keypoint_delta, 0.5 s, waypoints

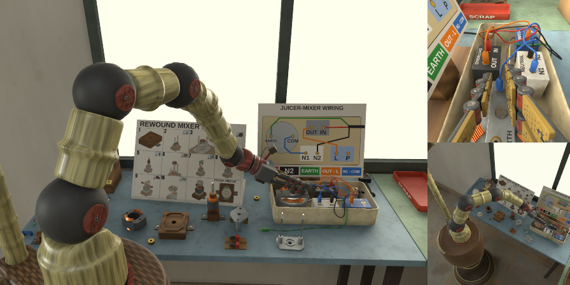R 297 698 1079, 89 46 2, 3 -3 -100, 20. Base. Camera 792, -1 44 90, 100 2 0

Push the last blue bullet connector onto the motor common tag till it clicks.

R497478499497504504497504495 B500500500
